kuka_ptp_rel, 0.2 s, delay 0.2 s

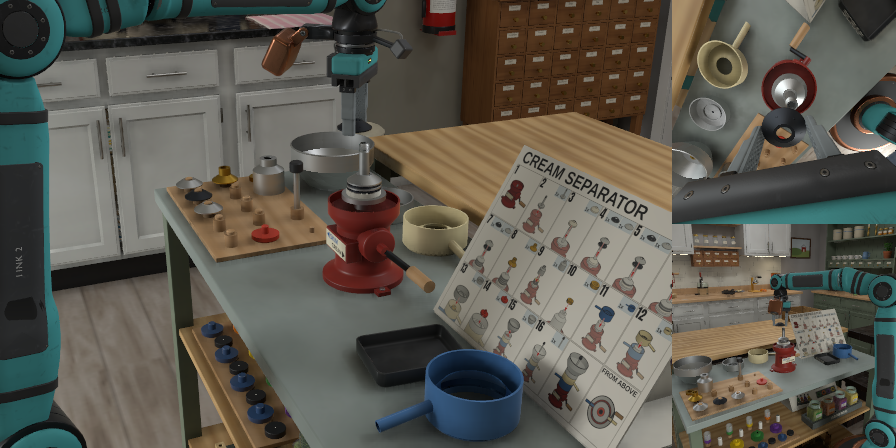R joints -24 1 93 0 86 -124, 615 253 273, 0 1 -100, -53 -85 -1, 57. Base. Camera 255 -1056 646, 22 90 -38, 97 -24 0

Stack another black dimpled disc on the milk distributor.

PTP_REL {A1 0.11, A2 -0.01, A3 0.36, A4 0.00, A5 -0.35, A6 -0.10}
GRIP(47.0)
